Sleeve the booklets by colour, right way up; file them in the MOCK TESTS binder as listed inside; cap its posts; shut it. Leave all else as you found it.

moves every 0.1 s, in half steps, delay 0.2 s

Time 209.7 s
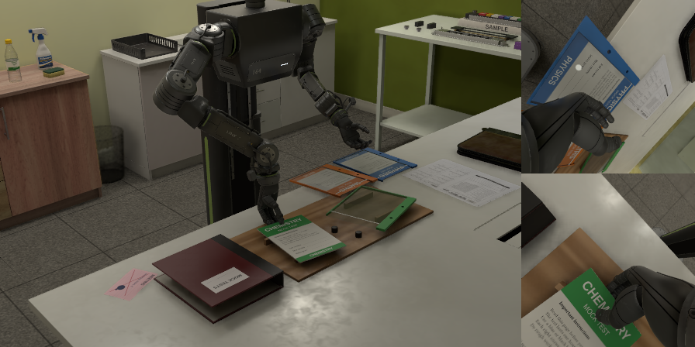C524 R504716663548568445453574548020t513523604i517556605m503556605r490556602l477558592e438625680 L582698778556487418483402504022t513478604i518443605m504443605r489443602l477441592e530660881

R495490509473502474500
R495492509472502471500
R495492509471500469500
R493494508472500471500
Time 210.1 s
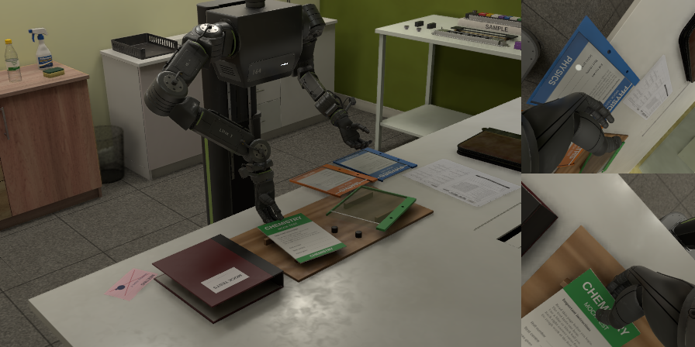C524 R504714664557551435464586537020t513523604i517556605m503556605r490557602l477558592e432627683 L582698778556487418483402504022t513478604i518443605m504443605r489443602l477441592e530660881

R495494506471500472500
R496496505473500474500e483522514
R498496506482500481500
hold
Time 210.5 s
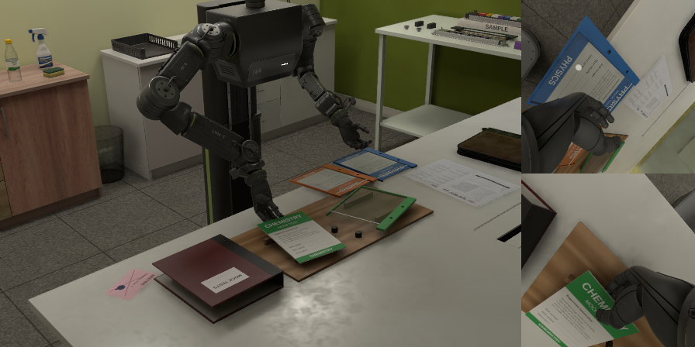C524 R503712664563529428481596521020t513523604i517556605m503556605r490557602l477558592e426631686 L582698778556487418483402504022t513478604i518443605m504443605r489443602l477441592e530660881

hold
R500500503498500499500t500502500i500498500m500497500r500497500l500497500
Rt500504500i500495500m500495500r500495500l500495500
R500498500t500504500m500494500r500495500l500494500
